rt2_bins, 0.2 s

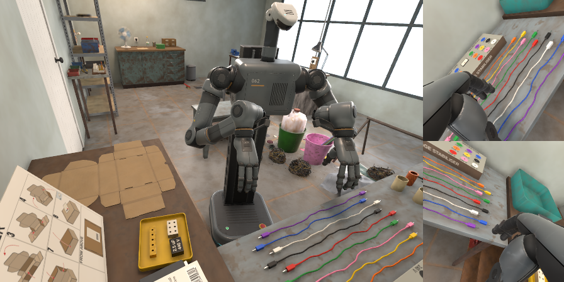R 486 -160 142, -11 0 -99, 99 0 -11, 96, tips 17 -13 122, 29 106 123, 6 107 125, -18 107 121. L 489 160 143, -10 -1 -99, -99 0 10, 96, tips 17 13 122, 29 -106 123, 6 -107 125, -18 -107 121. Base. Camera 1068 -356 614, -86 10 -49, 9 100 4

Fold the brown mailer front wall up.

0 128 128 128 128 128 128 0 128 128 128 128 128 128 128 128 128 128 128 128 128 128 128 128 128 128 0 128 128 128 128 128 128 128 128 128 128 128 128 128 128 106
